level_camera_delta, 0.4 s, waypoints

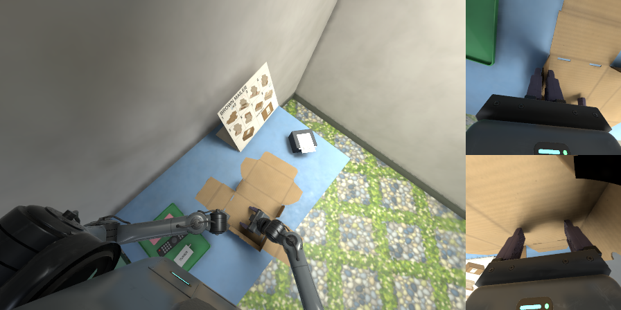R 75 955 36, -47 83 31, -55 0 -83, 80. L -55 912 9, 1 100 2, 55 -2 83, 13. Base. Camera 1775, 0 93 36, 100 0 0

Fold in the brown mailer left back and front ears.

R502517493498500498501 L503503504498501501487 B500500500
